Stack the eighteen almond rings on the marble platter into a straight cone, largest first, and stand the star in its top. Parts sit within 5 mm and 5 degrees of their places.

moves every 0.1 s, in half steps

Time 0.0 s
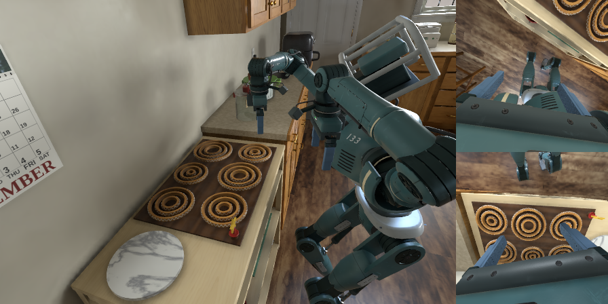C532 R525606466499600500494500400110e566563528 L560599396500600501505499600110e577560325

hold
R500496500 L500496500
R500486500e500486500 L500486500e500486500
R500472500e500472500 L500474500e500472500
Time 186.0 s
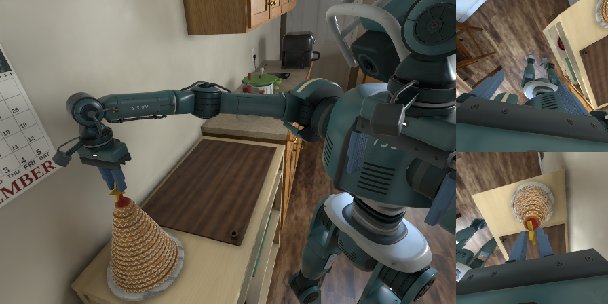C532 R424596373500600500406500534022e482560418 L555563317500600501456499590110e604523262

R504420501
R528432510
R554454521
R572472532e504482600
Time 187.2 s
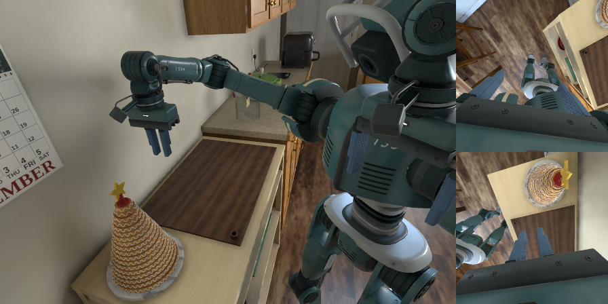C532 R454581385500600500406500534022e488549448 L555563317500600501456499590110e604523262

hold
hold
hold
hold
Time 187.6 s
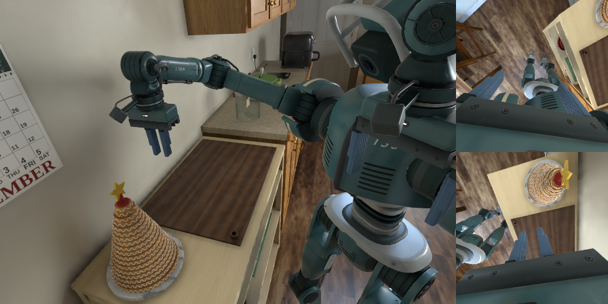C532 R454581385500600500406500534022e488549448 L555563317500600501456499590110e604523262

hold
hold
hold
hold
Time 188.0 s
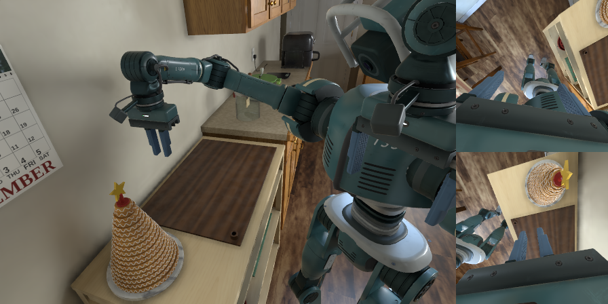C532 R454581385500600500406500534022e488549448 L555563317500600501456499590110e604523262

done
